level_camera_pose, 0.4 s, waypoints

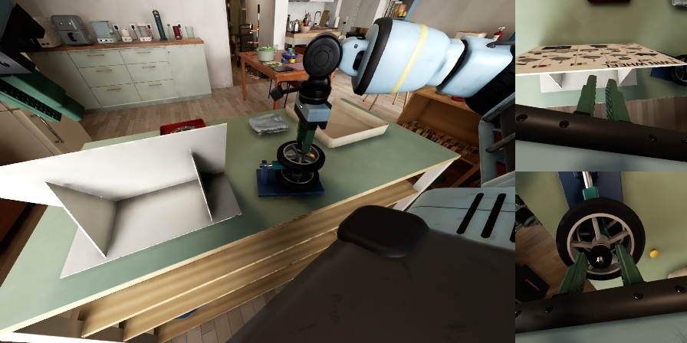R 127 273 407, 0 100 0, -9 0 100, 41. L -239 86 202, -7 85 52, 99 0 12, 15. Base. Camera 429, 0 68 73, 100 0 0
R532568352500600500491500600041 L440522301493585552599500512015 B500500500

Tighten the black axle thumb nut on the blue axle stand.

R532568352500600500463500593041
